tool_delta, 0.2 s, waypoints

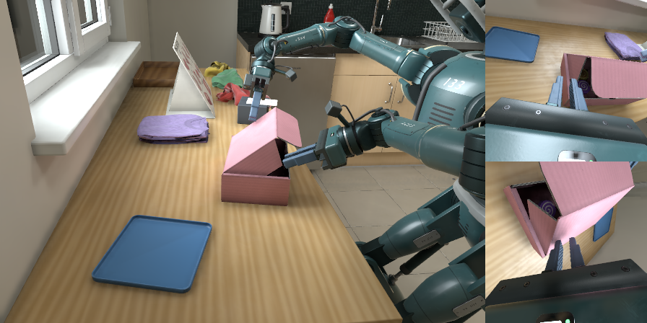R 43 337 995, -17 76 -63, 2 -64 -77, 14. L 119 355 750, -84 49 25, 27 -2 96, 14. Base. Camera 488, 2 43 90, 100 -4 0

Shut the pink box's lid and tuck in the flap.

R500500501500500500501 L511491488487486511500
